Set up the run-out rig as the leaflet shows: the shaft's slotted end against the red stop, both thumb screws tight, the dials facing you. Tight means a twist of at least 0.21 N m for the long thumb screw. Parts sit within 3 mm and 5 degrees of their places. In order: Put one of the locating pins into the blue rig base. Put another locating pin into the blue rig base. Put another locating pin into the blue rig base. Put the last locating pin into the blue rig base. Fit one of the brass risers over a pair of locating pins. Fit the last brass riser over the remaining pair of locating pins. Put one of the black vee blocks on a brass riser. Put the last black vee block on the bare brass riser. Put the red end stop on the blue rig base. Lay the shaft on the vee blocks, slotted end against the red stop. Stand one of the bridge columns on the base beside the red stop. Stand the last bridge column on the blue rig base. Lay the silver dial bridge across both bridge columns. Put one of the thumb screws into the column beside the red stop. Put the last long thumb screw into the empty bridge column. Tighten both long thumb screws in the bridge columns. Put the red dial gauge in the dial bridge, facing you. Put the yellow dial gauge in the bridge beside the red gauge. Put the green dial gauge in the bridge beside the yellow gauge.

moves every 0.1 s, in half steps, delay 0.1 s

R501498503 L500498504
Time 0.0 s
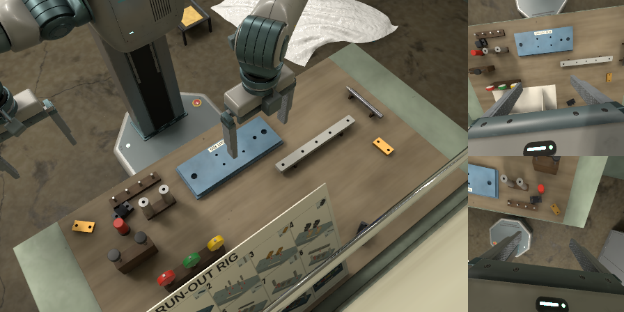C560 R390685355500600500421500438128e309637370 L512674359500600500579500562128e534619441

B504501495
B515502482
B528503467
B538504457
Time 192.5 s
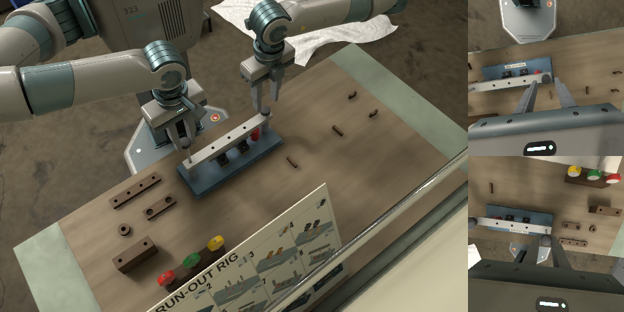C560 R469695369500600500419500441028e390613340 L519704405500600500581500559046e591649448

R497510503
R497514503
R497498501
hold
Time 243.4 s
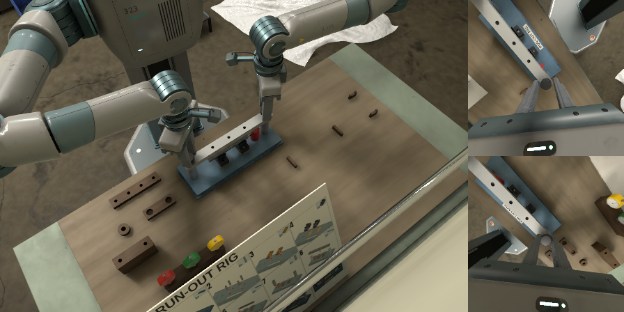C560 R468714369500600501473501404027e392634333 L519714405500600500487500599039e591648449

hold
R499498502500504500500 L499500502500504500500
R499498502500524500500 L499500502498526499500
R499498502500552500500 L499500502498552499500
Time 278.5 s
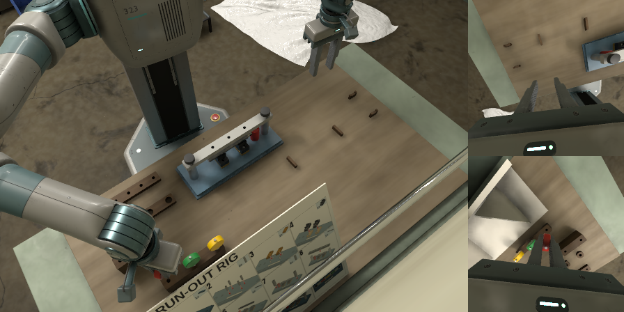C560 R459708298500600500403501526015e380636333 L559705435500600500411500454043e600657506

R537444583502516501500
R545468601502520501500
R550486611500522500500
R551492614500522500500
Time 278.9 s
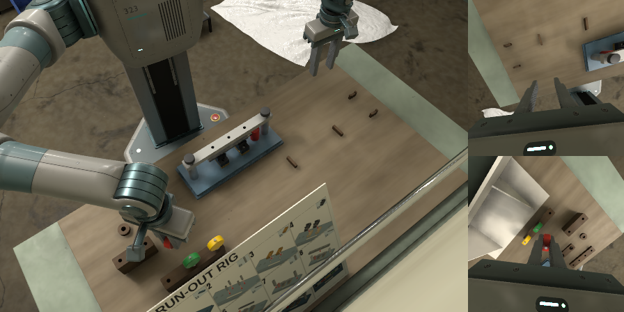C560 R467701315500600499407500537015e384630334 L559705435500600500411500454043e600657506

R550494615500522500500e540476507
R548492615503522499500e546472509
R549492613503522499500
R549494613503522499500
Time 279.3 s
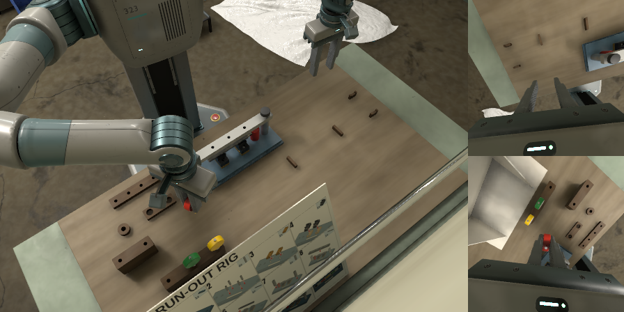C560 R477700336500600499413500550015e392625336 L559705435500600500411500454043e600657506

R551494614501522498500
R548494615500522500500
R548492615502524501500
R549492613503524499500e578472526
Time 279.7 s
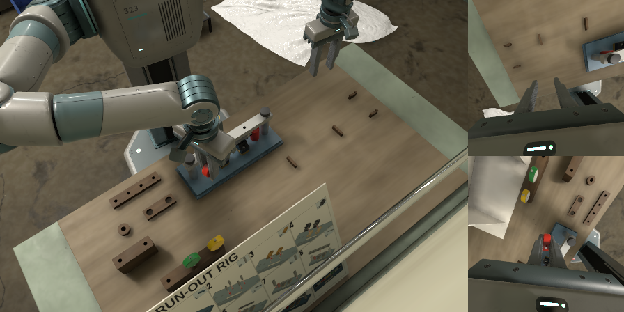C560 R486699357499600499421500562015e404620339 L559705435500600500411500454043e600657506

R550492611501522498500e578470530
R549494613501522498500e581470535
R549494613501522498500
R548492610501522498500
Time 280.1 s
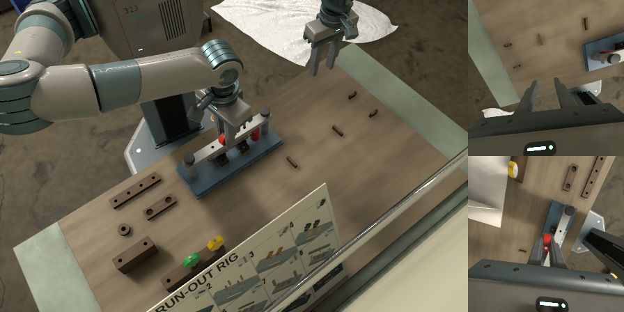C560 R496698377500600499431500573015e419614345 L559705435500600500411500454043e600657506

R541494599502520501500
R534498584502516501500
R523510558501512498500
R512522535501506498500
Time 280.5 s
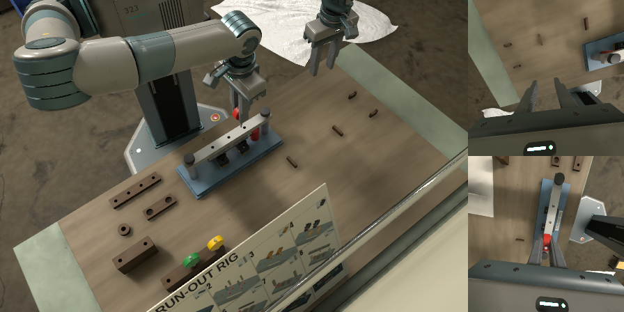C560 R503699393499600500440500580015e432611352 L559705435500600500411500454043e600657506

R503526514
R500522504
R497512501
R497504501
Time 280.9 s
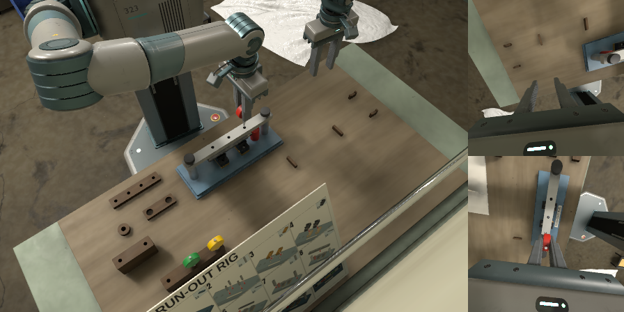C560 R504703395500600500441500580015e434613352 L559705435500600500411500454043e600657506

hold
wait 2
R498500499
R498502499
R498506499
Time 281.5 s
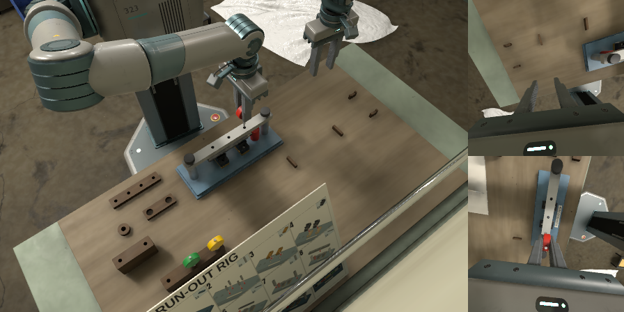C560 R504703395500600500440500580015e434614352 L559705435500600500411500454043e600657506

R498508499
R497510501
R497510501
R497510501
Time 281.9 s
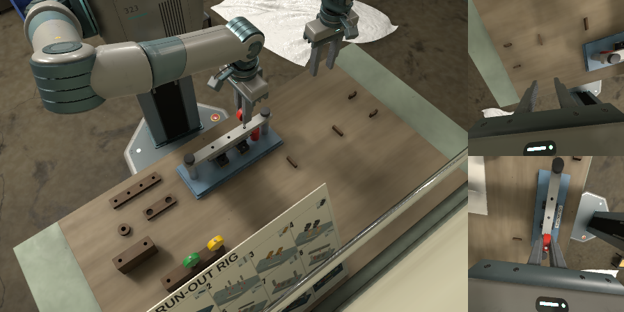C560 R504705394500600500440500580015e434615352 L559705435500600500411500454043e600657506

R497510501
R497510501
R497512501
R497512501e506502502
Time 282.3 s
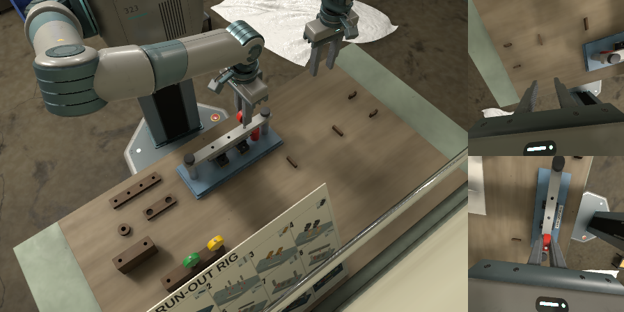C560 R504707395500600500440500580015e435616351 L559705435500600500411500454043e600657506

R496512500e506502502
R497510501e504504500
R497510501
R497510501
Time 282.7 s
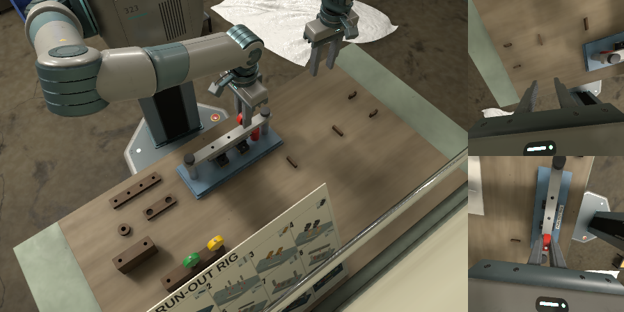C560 R504710395500600500441500580015e436617351 L559705435500600500411500454043e600657506

R497510501
R497510501
R497512501
R496512500
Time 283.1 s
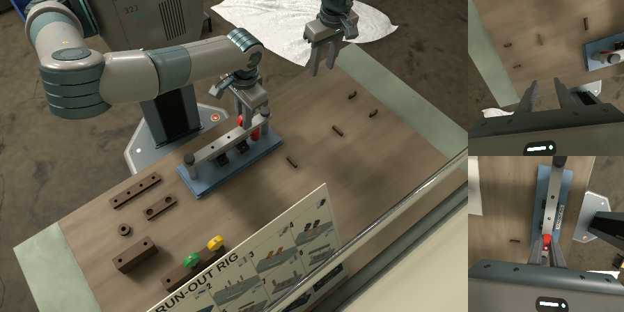C560 R504712395500600500440500580015e436618351 L559705435500600500411500454043e600657506

R496512500
R497510501
R497508501
R497504501
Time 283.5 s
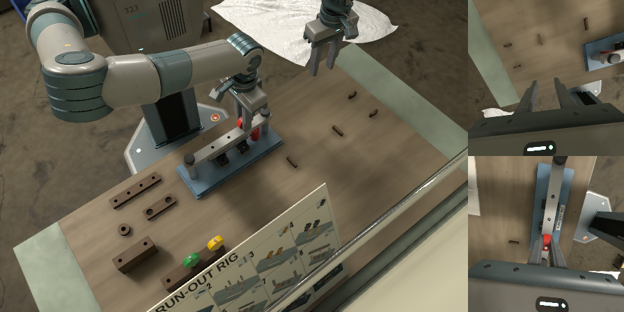C560 R504715395500600500440500580015e437619351 L559705435500600500411500454043e600657506

hold
hold
R497498501
hold
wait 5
